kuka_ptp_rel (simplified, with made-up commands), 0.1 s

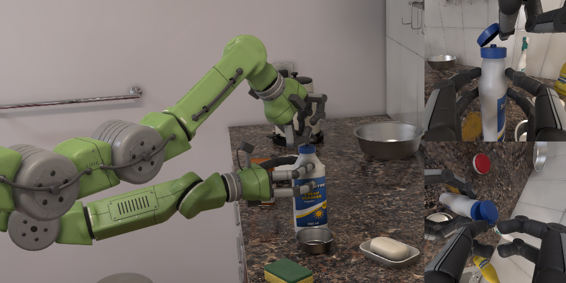R joints -13 64 14 39 148 90 159, 846 -40 221, 66 7 -75, 74 10 66, 2, tips -1 -7 149, 18 11 108, -18 11 108, -18 -11 108. L joints -19 30 10 57 135 11 -49, 830 -28 134, 98 -22 1, -22 -97 3, 34, tips 19 22 146, 18 -28 147, -18 -29 146, -18 26 146. Torso joints 577. Camera -23 -1156 646, 47 83 -29, 86 -51 -8

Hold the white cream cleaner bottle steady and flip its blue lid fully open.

R: PTP_REL {A1 0.14, A2 -1.14, A3 0.50, A4 0.92, A5 -0.07, A6 0.42, A7 -0.33}
R: GRIP(0.0)
R: SET_thumb({thumb_x -0.2, thumb_y -2.0, thumb_z 1.1})
L: PTP_REL {A1 0.07, A2 0.19, A3 -0.22, A4 -0.09, A5 -0.10, A6 -0.11, A7 0.20}
L: GRIP(19.8)
L: SET_index({index_x 0.0, index_y -0.8, index_z 1.0})
